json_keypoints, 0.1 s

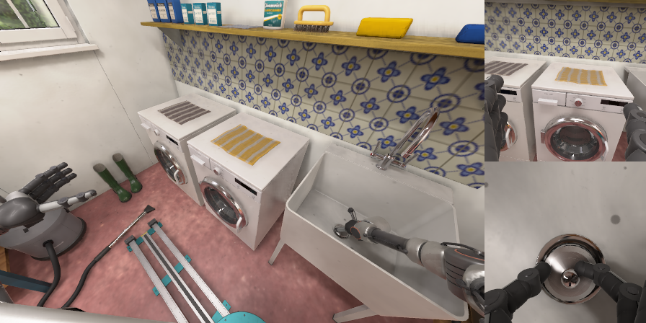R 578 -518 28, 37 9 -93, 23 -97 0, 25, tips 0 -25 144, 23 94 136, 0 18 144, -23 94 136. L 393 511 554, 88 -47 -7, -47 -88 -3, 126, tips 0 76 145, 23 -74 147, 0 -74 147, -23 -74 147. Base. Camera 133 6 920, 73 6 -68, 8 -100 0
{"right": {"points": [533.5, -528.6, 139.0, 572.5, -496.1, 27.9, 583.1, -540.3, 28.0], "thumb": [0.0, -25.1, 143.8], "index": [23.0, 94.2, 136.3], "middle": [0.0, 18.1, 144.0], "ring": [-23.0, 94.3, 136.3]}, "left": {"points": [287.8, 567.3, 562.9, 359.0, 446.6, 552.6, 427.9, 575.4, 556.4], "thumb": [0.0, 75.8, 144.9], "index": [23.0, -74.1, 146.5], "middle": [0.0, -74.1, 146.5], "ring": [-23.0, -74.1, 146.5]}, "base": [0.0, 0.0, 0.000]}

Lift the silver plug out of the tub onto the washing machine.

{"right": {"points": [529.6, -530.1, 142.0, 568.3, -496.2, 31.0, 579.5, -542.8, 31.0], "thumb": [0.0, -25.1, 144.8], "index": [23.0, 92.2, 137.3], "middle": [0.0, 22.1, 145.0], "ring": [-23.0, 92.2, 137.3]}, "left": {"points": [287.4, 567.5, 562.8, 358.6, 446.9, 552.6, 427.5, 575.7, 556.3]}}
